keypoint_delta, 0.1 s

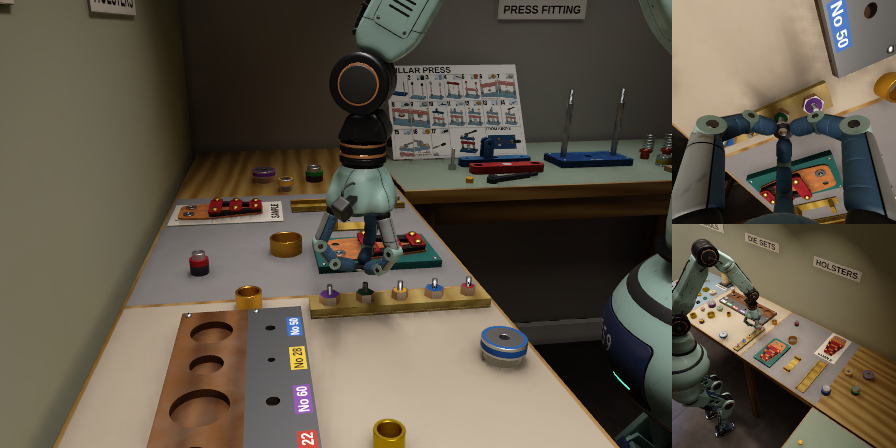R 33 314 697, -1 100 0, -67 0 74, 17, tips 0 -18 131, 14 8 131, -14 8 131. Base. Camera 379, 0 33 94, 100 0 0

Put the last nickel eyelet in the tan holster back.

R492500549497500506504500499t500502500i499499499m503498499 B500500500
